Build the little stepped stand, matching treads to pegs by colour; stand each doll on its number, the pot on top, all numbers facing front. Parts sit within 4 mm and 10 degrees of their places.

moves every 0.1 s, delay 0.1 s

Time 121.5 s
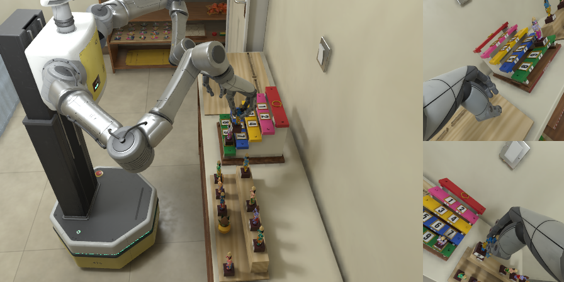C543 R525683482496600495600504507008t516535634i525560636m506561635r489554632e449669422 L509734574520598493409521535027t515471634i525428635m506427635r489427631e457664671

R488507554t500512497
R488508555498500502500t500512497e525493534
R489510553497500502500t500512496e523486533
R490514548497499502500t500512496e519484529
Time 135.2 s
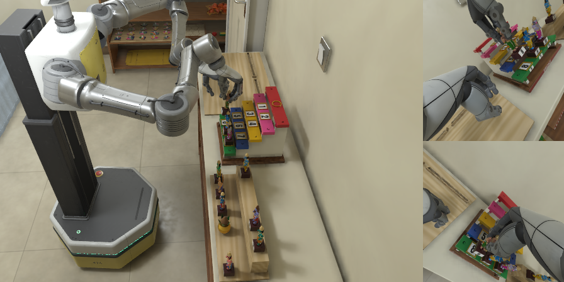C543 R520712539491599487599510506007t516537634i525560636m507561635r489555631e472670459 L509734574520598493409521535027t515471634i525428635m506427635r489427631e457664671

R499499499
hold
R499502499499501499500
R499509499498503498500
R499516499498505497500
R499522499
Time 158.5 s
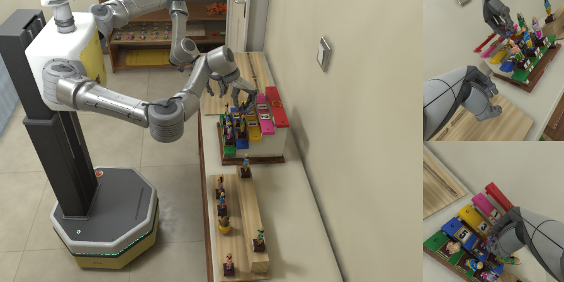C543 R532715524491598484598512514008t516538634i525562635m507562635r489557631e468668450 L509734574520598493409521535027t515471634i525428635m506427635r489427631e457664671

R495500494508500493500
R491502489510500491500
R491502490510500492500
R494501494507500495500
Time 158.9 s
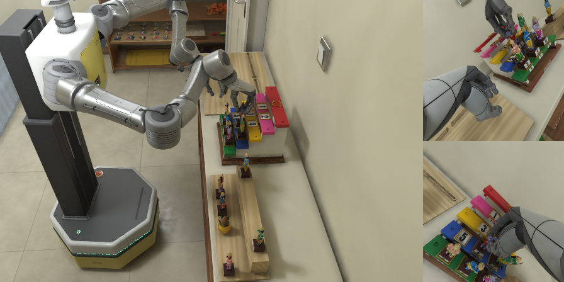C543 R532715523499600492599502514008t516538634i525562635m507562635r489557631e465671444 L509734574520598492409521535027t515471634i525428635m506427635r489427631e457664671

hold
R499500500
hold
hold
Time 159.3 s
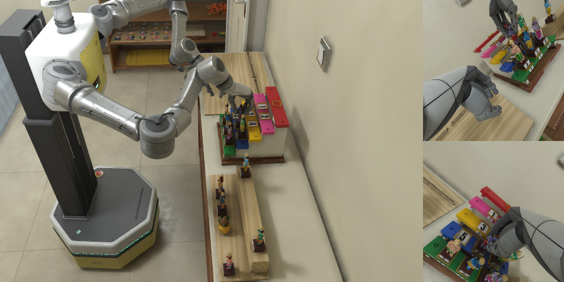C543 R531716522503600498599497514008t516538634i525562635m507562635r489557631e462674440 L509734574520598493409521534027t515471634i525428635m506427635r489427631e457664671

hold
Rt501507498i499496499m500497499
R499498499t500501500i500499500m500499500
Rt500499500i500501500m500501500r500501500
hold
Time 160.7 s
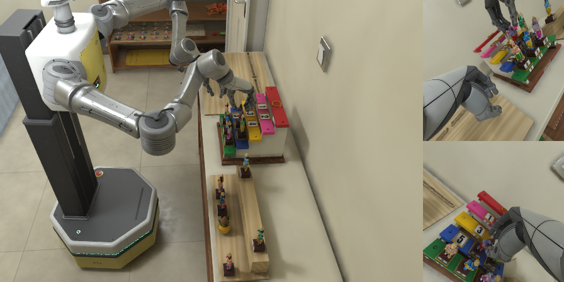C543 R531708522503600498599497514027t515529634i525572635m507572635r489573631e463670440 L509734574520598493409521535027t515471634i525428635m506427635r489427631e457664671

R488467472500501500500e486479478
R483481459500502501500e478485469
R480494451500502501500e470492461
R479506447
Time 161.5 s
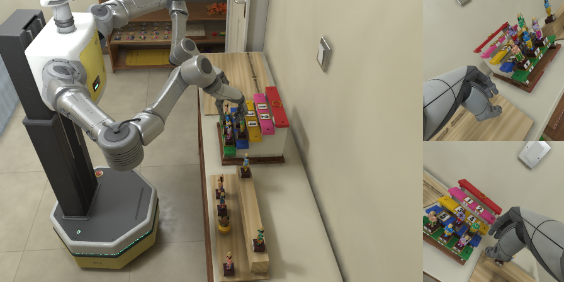C543 R518699490502600499599498511028t515528634i525572635m506573635r489573631e441662415 L509734574520598493409521535027t515471634i525428635m506427635r489427631e457664671

R487518449500501501500
R490517448500502501500
R492517448500503501500e464493482
R495523452501503501500e469494486
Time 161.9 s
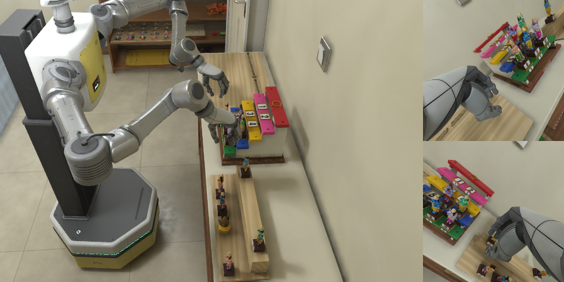C543 R513707469501600499600499510028t515528634i525572635m506573635r489573631e423662403 L509734574520598493409521535027t515471634i525428635m506427635r489427631e457664671

R497530458e478502491
R498535472500501500500
R498535486500501500500
R499524496
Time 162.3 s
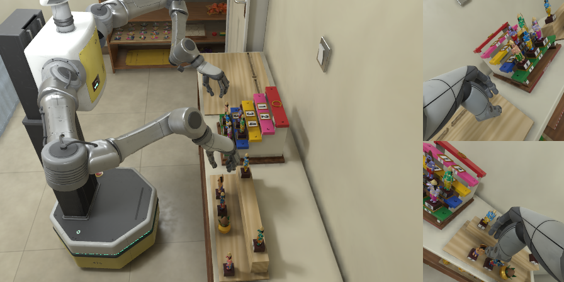C543 R511719452500600500600500507028t515528634i525572635m506573635r489573631e412661399 L509733574520598493409521535027t515471634i525428635m506427635r489427631e458664670

R499510500
R499501501
hold
hold
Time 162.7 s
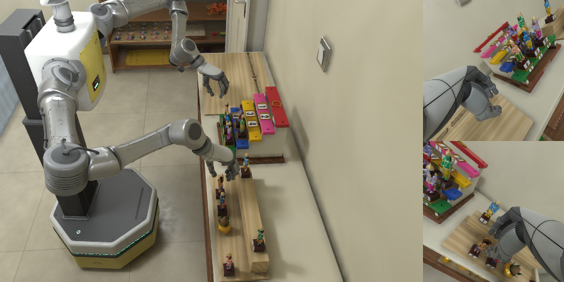C543 R511726451500600500600500507028t515528634i525572635m506573635r489573631e412665399 L509734574520598493409521535027t515471634i525428635m506427635r489427631e458664670

R499499501
hold
hold
R499499502
R499499503
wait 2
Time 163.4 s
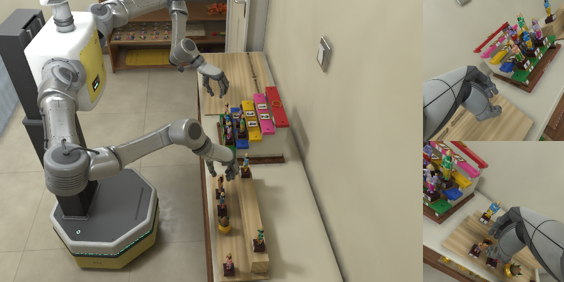C543 R511726451500600500600500506028t515528634i525572635m506573635r489573631e412665399 L509734574520598493409521535027t515471634i525428635m506427635r489427631e458664670

hold
R499509501
R499519501t500503500i500498500m500498500r500499500
R499526502500499500500t501506500i500495500m500495500r500496500
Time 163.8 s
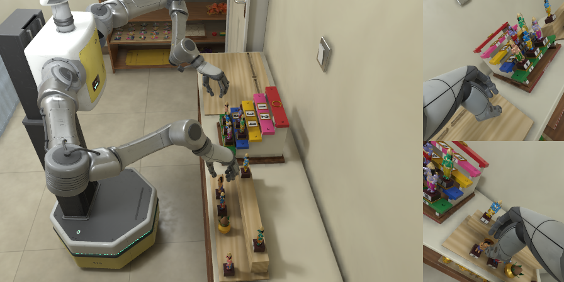C543 R511728451500600500600500507028t515528634i525572635m506573635r489573631e412666399 L509734574520598493409521535027t515471634i525428635m506427635r489427631e458664670

R499525501m500495500
R499517501t501505500i500495500m500495500r500496500
R498507500t501505500i500495500m500495500r500496500
R499500501i500495500m500495500r500496500
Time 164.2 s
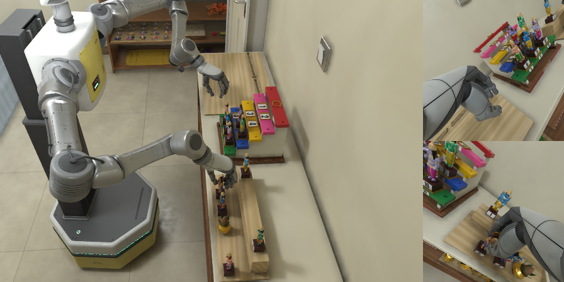C543 R511737451500600500600500507015t516535634i525566635m506567636r489569631e413671399 L509734574520598493409521535027t515471634i525428635m506427635r489427631e458664670

R499499501t501505500i499495500m500495500r500496500
Rt500502499i499499499m500499499r500495500
Rt501508498i499497499m500499499r500493500
Rt501513496i499495498m500498498
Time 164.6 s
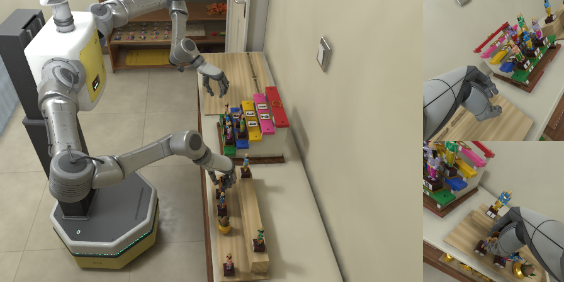C543 R511737451500600500600500507011t516536635i525564636m506564636r489563631e413672399 L509734574520598493409521535027t515471634i525428635m506427635r489427631e458664670

Rt501514495i499493497m500496498
Rt501513495i499492497
Rt501512496i499491497m500495498r500499500
R499497501t501512497
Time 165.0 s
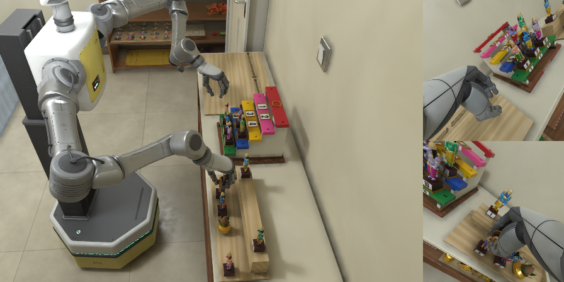C543 R511737451500600500600500507009t517538634i525564635m506564635r489558631e413672399 L509734574520598493409521535027t515471634i525428635m506427635r489427631e458664670

R499493501t501512497
R497485505499500500500t501513496
R495476510t501513496
R490468523499500501500t501513496
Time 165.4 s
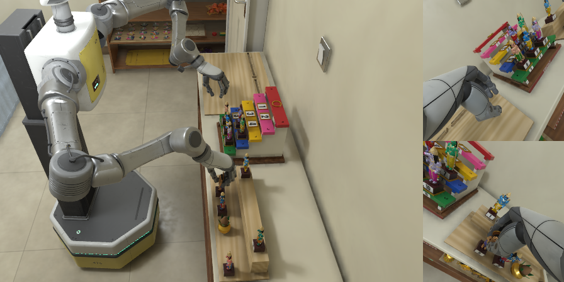C543 R511734453500600500600500507009t516538634i525564635m506564635r489558631e413671399 L509734574520598493409521535027t515471634i525428635m506427635r489427631e458664670

R486463535499500501500t501512496
R489462543498500502500t501512496e524489510
R495461544497500502500t500512496
R503460543497500502500t500512496
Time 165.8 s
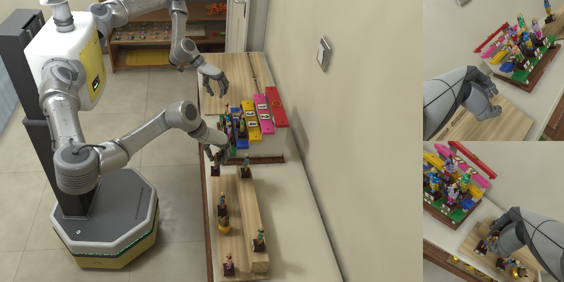C543 R507719466499600498600502507009t516538634i525564635m506564635r489558631e417666401 L509733574520598493409521535027t515471634i525428635m506427635r489427631e458664670

R509460542497500502500t500513496
R515459540497500503500t500513496
R518459539496500503500t500513496
R520460539496499502500t500512496
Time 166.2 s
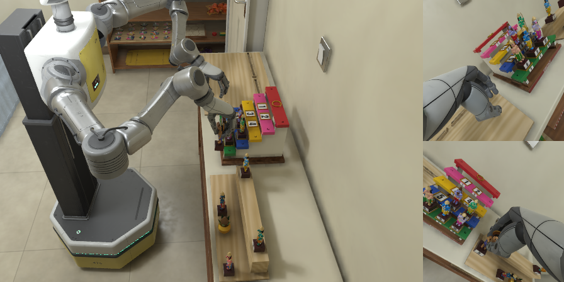C543 R512703483495600493600506507009t516538634i525563635m506564635r489558631e434662410 L509734574520598493409521535027t515471634i525428635m506427635r489427631e458664670

R520461540497499501500t500512496
R519463541497500501500t500512496e538480542
R517466544497500501500t500512496
R515470547497500501500t500512496
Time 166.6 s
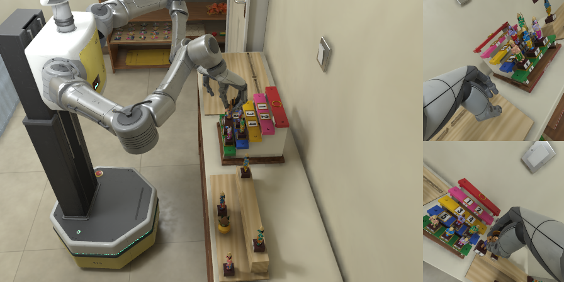C543 R520688499492599488599509507009t516538634i525563635m506564635r489558631e451655425 L509734574520598493409521535027t515471634i525428635m506427635r489427631e458664670

R512474551t500512496
R508482553499500500500t500512496
R505490554t500512496
R505504552t500512496e520499545
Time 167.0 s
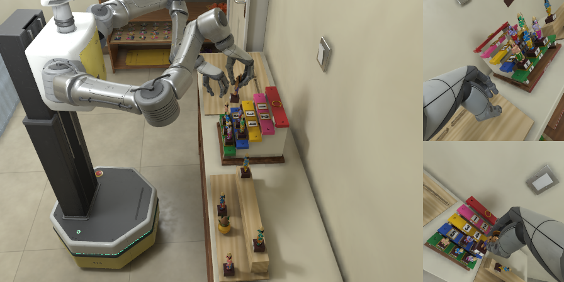C543 R526679520490599486599511506009t516538634i525563635m506564635r489558631e464648445 L509734574520598493409521534027t515471634i525428635m506427635r489427631e458664670

R506519547t500512496e517507541
R507535535t500512496e513518530
R508546523t500512496
R507547510t500512496
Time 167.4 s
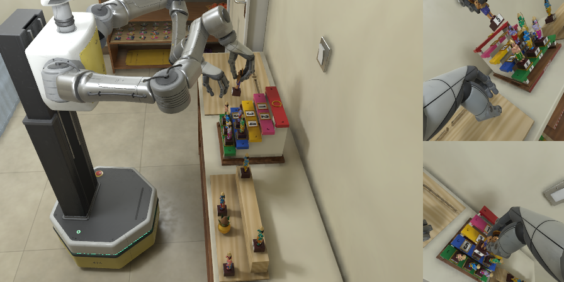C543 R529689538490598485599511506009t516538634i525563635m506564635r489558631e472650461 L509734575520598493409521534027t515471634i525428635m506427635r489427631e458664670

R505541503t500512496
R503526499t500512496
R501511499t500512496
R499502499t500512496
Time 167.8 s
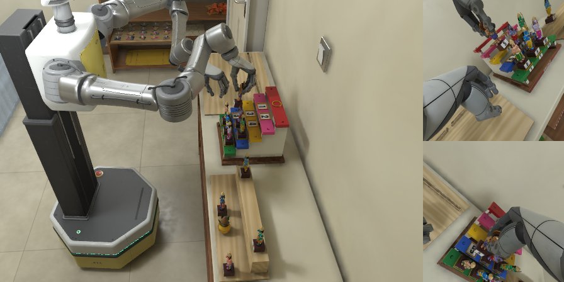C543 R532703540491599486599510507009t516538634i525563635m506564635r489558631e473660464 L509734574520598493409521535027t515471634i525428635m506427635r489427631e457664670

Rt500512496
Rt500512496
Rt500512497m500496499
Rt500512497
Rt500512496
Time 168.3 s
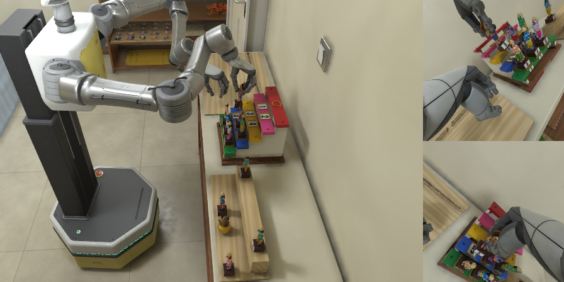C543 R531703540491599486599510507009t516538634i525563635m506564635r489558631e473661464 L509734574520598493409521534027t515471634i525428635m506427635r489427631e457664671

R499499498t500513496
R499499497t500512496
Rt499512496m500495498
Rt499512496
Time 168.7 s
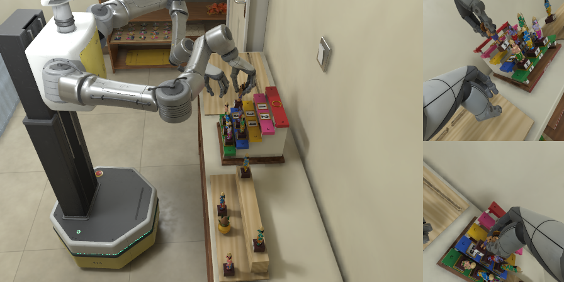C543 R532703540491599486599510507009t516538634i525563635m506564636r489558631e473661463 L509734574520598493409521534027t515471634i525428635m506427635r489427631e457664671

Rt499512496
Rt499512496i499492498
R498502499500499500500t499512496
R497511498499496499500t499512496
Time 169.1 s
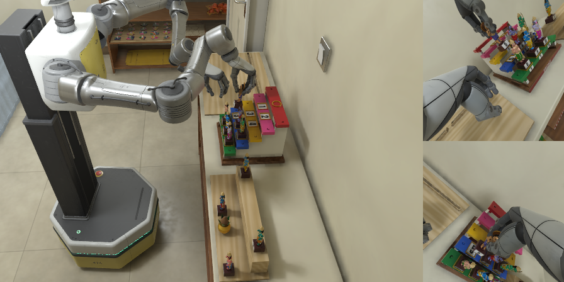C543 R531703540491599486599510507009t516538634i526563636m507564636r489558631e473661463 L509734574520598493409521535027t515471634i525428635m506427635r489427631e457664671

R496519497499495499500t499512496
R497523498t499512496
R498520499t499512496
R499513500t499512496
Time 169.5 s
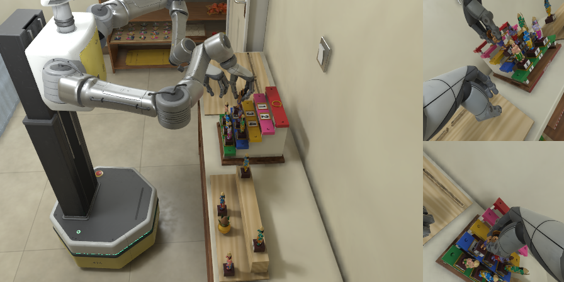C543 R531711539492599485599509511009t516538634i526563636m507564636r489558631e473665461 L509734574520598493409521535027t515471634i525428635m506427635r489427631e457664671

R500506501t499512496
R502502503t499512496
R501500502502500498500t499512496e500499500
R497500497505500495500t499512496e496506488
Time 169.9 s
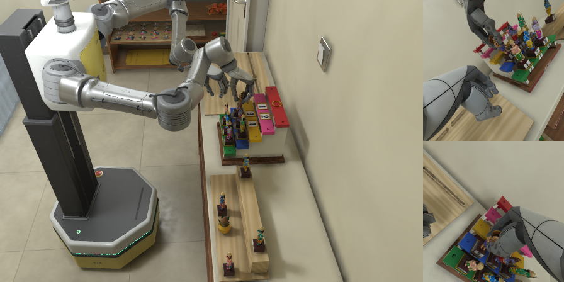C543 R532714540493599485599509511009t516538634i526563636m507564636r489558631e473668462 L509734574520598493409521535027t515471634i525428635m506427635r489427631e457664671

R493500491509500492500t499512496
R491501489510500492500t499512496
R493502491509500493500t500512496
R496502496t499512496
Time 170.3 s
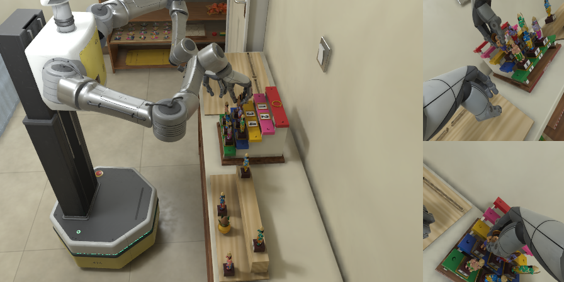C543 R530715538503600496599497512009t516538634i526563636m507564636r489558631e470672454 L509734574520598493409521535027t515471634i525428635m506427635r489427631e457664670

R498502499t500512496
Rt500512496
Rt500512496
R500499498499500501500t500512496
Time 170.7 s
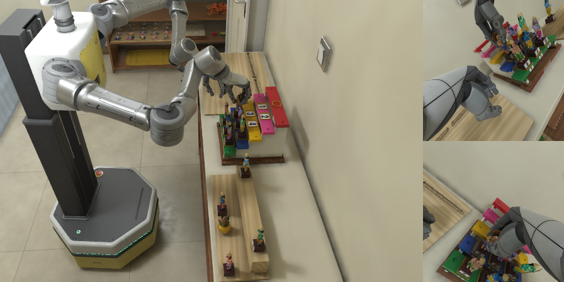C543 R529715538505600499599495512009t516538634i526563636m507564635r489558631e469674451 L509734575520598493409521534027t515471634i525428635m506427635r489427631e457664670

R501493500498501502500t500512496i498493497
R502490502496501503500t500512496
R502490504495501504500t500512496
R501493505494501505500t500512496
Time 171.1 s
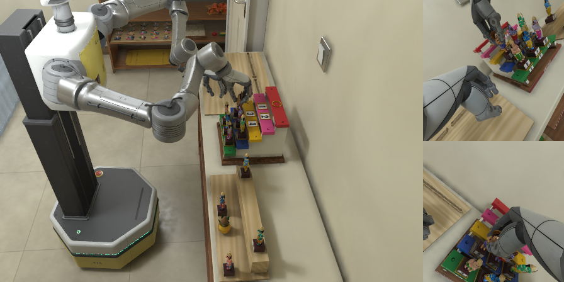C543 R530713538502600495599498511009t516538634i525563635m507564636r489558631e470671453 L509734574520598493409521535027t515471634i525428635m506427635r489427631e458664670

R501496504494501505500t500512497
R501497503495501504500t500512497
Rt500512497
R500498500t500512496
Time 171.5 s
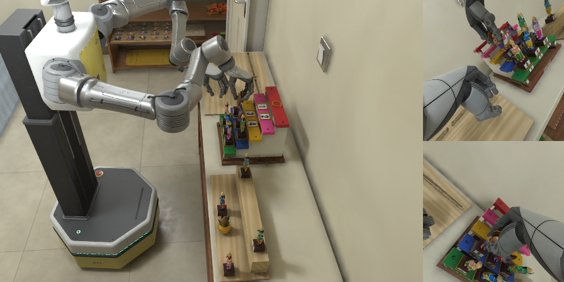C543 R531711539495599488599506509009t516538634i525563635m507564636r489558631e472667460 L509734574520598493409521534027t515471634i525428635m506427635r489427631e458664670

Rt500512496e501497502
Rt500512496
Rt499512496
Rt499512496
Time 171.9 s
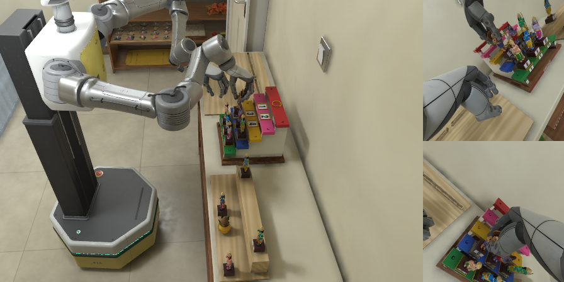C543 R531711540495599488599506509009t516538634i525563635m507564636r489558631e472666460 L509734574520598493409521535027t515471634i525428635m506427635r489427631e457664670

R499501499499499500500t499512497
R499503499498498501500t499512497
R499505499t499512497
R500505500499499501500t499512496
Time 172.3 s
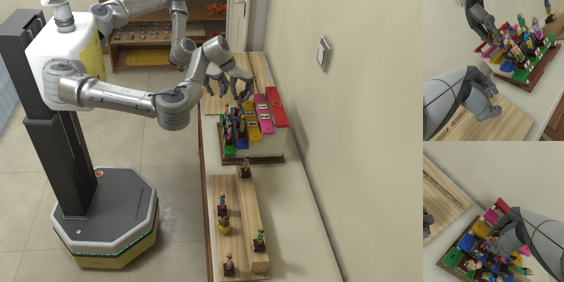C543 R531712539495599486599507511009t516538635i525563635m507564636r489558631e473666461 L509734574520598493409521535027t515471634i525428635m506427635r489427631e457664670

R501504501t499512496
R502502504t499512496
R501501502502500498500t499512496
R497500497506500495500t499512496
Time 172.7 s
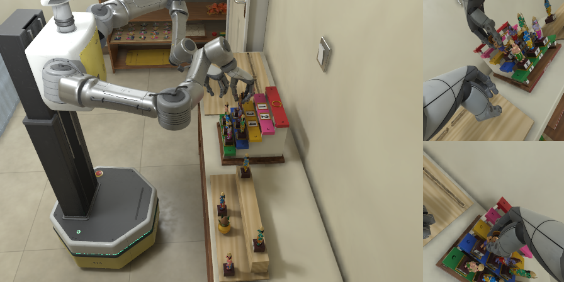C543 R532714541494599485599508511009t516538634i525563635m507564636r489558631e473667462 L509734574520598493409521534027t515471634i525428635m506427635r489427631e457664670

R493501491509500493500t499512496
R491501489510500492500t499512496
R492502491508500493500t499512496
Rt499512496
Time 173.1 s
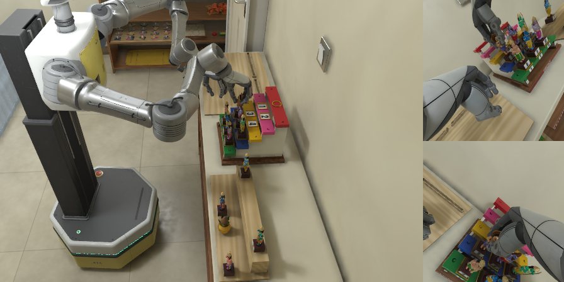C543 R530715538504600497599496512009t516538634i525563635m507564636r489558631e470672454 L509734574520598493409521535027t515471634i525428635m506427635r489427631e457664671

R498500499t499512497
R500499500500500500500t499512497
Rt499512497
R499499499t499507498i499496499m500497499
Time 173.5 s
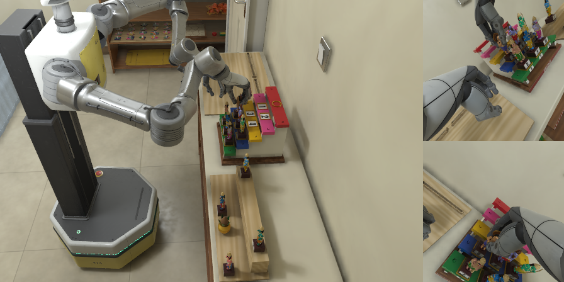C543 R530715538506600499599494512009t516538635i525563635m507564636r489558631e469674451 L509734574520598493409521534027t515471634i525428635m506427635r489427631e457664670

Rt500501500i500499500m500499500
R499498499t500499500i500501500m500501500r500501500
hold
Rt500499499i500501499m500501499r500502500
Ri500501500m500501500r500502500
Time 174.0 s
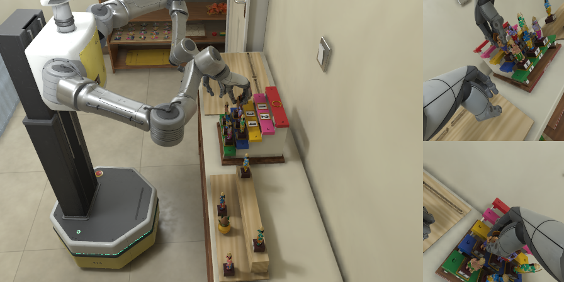C543 R530715538506600499599494512013t516536635i525565636m507565636r489558631e469673451 L509734574520598493409521535027t515471634i525428635m506427635r489427631e457664670

Rt499496499i500504500m500505500r500505500
Rt499493500i500508500m500507500r500509500
R499495500i500506500m500506500r500509500
R499485500r500509500
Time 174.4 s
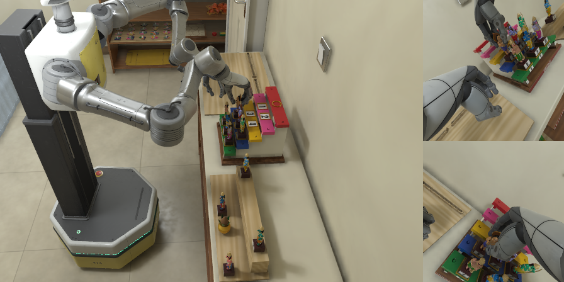C543 R530715538506600499599494512023t515531634i525570635m507571635r489566631e469673451 L509734574520598493409521535027t515471634i525428635m506427635r489427631e457664670

R499474499r500506500
R499465496e500478498
R499463487e498476491
R501466472e491480480
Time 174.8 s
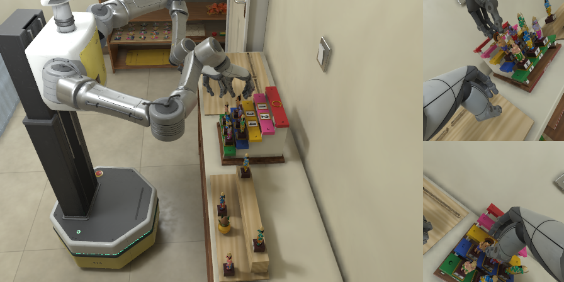C543 R530704537506600499599494512027t515529634i525572635m507572636r489573631e469668451 L509734574520598493409521535027t515471634i525428635m506427635r489427631e457664670

R502475457500501501500e485485470
R503485447
R502493444
R500497443
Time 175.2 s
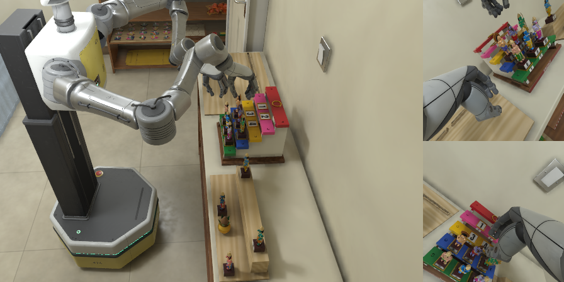C543 R531695519505600499599495511027t515529634i525572635m507572636r489573631e463661440 L509734574520598493409521535027t515471634i525428635m506427635r489427631e457664670

R498498443500501501500
R496499443
R494499443e467495465
R493499443500501501500e467493469
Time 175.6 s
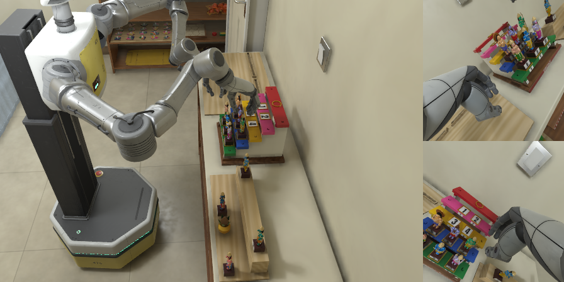C543 R530695496505600499599495510027t515529634i525572635m507572636r489573631e451661424 L509734574520598493409521535027t515471634i525428635m506427635r489427631e457664671

R493499444e466493471
R493500444
R492500444500501501500
R492501444
